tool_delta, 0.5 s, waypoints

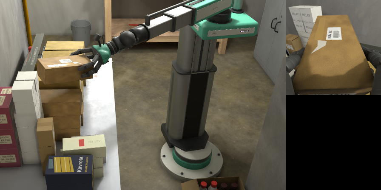R -238 734 1281, -81 28 -51, -54 0 84, 89, tips 18 -52 147, 18 52 147, -18 53 147, -18 -52 147. Camera 1962, 2 56 83, 100 -4 0

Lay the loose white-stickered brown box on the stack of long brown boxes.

R507455561465496511485t500513500i500478499m500479500r500522499
